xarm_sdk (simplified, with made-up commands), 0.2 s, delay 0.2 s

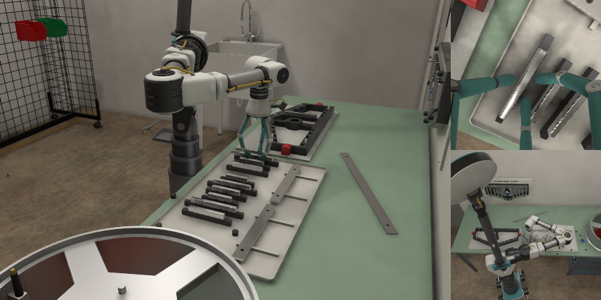R 318 -321 39, 0 0 -100, -31 -95 0, 32, tips 0 -22 199, 19 11 200, -19 11 200. Base. Camera 349 -1563 611, -10 91 -41, 99 11 0
arm.set_servo_cartesian([318.0, -321.1, 39.2, 180.0, 0.1, -18.1])
arm.set_gripper_position(154)
arm.move_thumb(0.0, -22.2, 199.4)
arm.move_index(19.4, 10.9, 199.5)
arm.move_middle(-19.2, 11.0, 199.7)
base.move(0.0, 0.0, 0.0)

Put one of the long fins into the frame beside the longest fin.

arm.set_servo_cartesian([317.7, -321.3, 31.1, 180.1, 0.0, -18.1])
arm.set_gripper_position(85)
arm.move_thumb(0.0, -13.9, 199.4)
arm.move_index(12.7, 6.7, 199.5)
arm.move_middle(-11.8, 6.5, 199.7)
base.move(0.0, 0.1, 0.0)
